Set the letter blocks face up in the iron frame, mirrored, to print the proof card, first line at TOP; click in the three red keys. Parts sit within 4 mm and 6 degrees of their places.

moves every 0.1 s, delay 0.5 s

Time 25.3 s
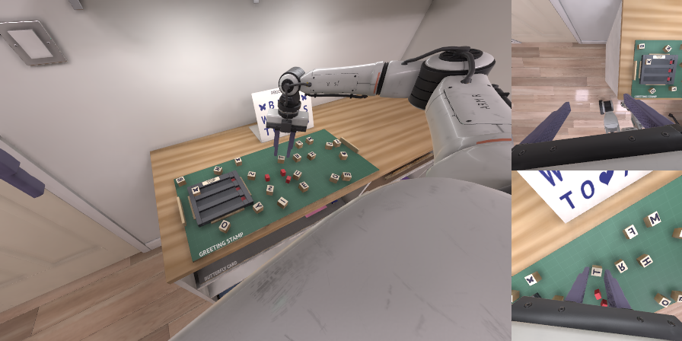C547 R525613374500600500598500480036e585530332 L406552277500600500581500558128e386503207

hold
hold
hold
hold
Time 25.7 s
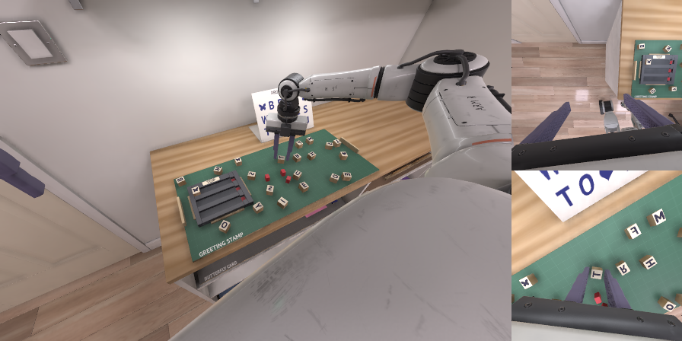C547 R525617374500600500598500480036e584532332 L406552277500600500581500558128e386503207

R500496500
R500478500e501491499
R497463499500501500500e501485498
R484473491500506500500
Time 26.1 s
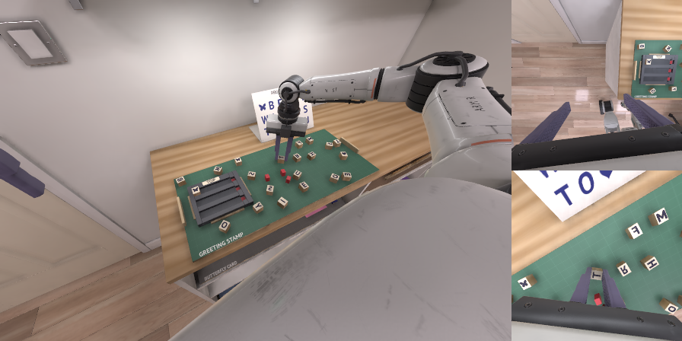C547 R525618374500600500598500480025e585532332 L406552277500600500581500558128e386503207

R470491482499512499500
R457499477499516499500
R450500473500519500500
R448501471500520501500
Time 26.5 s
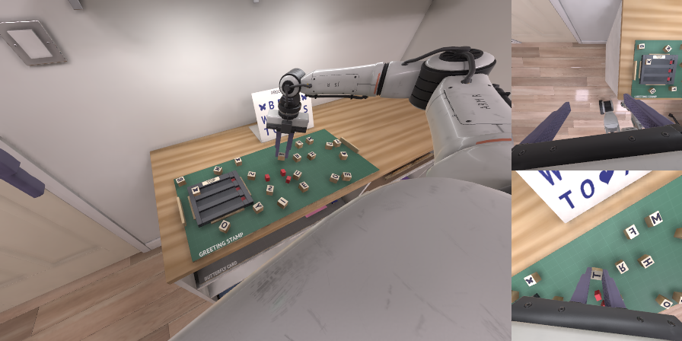C547 R524609374499600501598501480025e585528331 L406552277500600500581500558128e386503207

R448501471500520501500
R448500471500520500500e456493507
R448500470500520500500e454492504
R448500471500520501500e455494501
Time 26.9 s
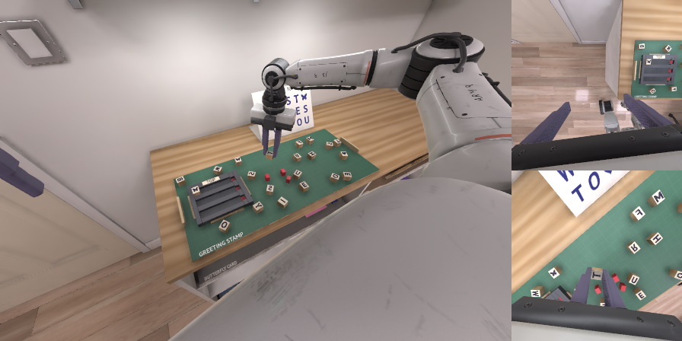C547 R507606364500600500591500458025e575525335 L406552277500600500581500558128e386503207

R449500472500520501500
R451500473500519501500
R456500475500517501500
R467503482500512501500
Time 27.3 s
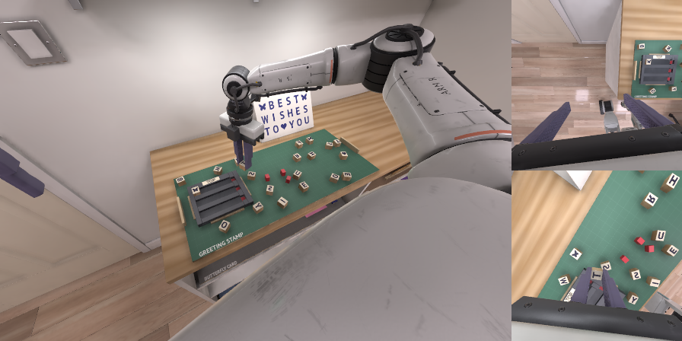C547 R484607351501600500574500432025e556523338 L406552277500600500581500558128e386503207

R479506489500508501500
R490505495
hold
hold
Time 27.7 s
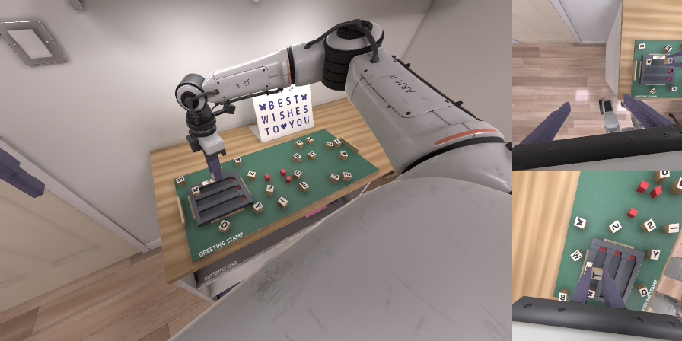C547 R463607339500600500551500414025e536522336 L406552277500600500581500558128e386503207

hold
R500500500
hold
hold
